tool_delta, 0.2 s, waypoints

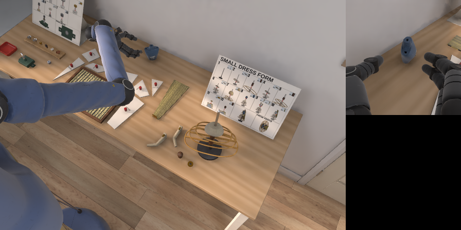R -216 1208 1223, 79 56 24, 25 7 -97, 90, tips 0 -57 177, 15 56 178, -15 56 178. Base. Camera 2087, 0 85 53, 100 0 0

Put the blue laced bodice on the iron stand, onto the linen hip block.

R499497499490500501501i500500500m500500500 B500500500
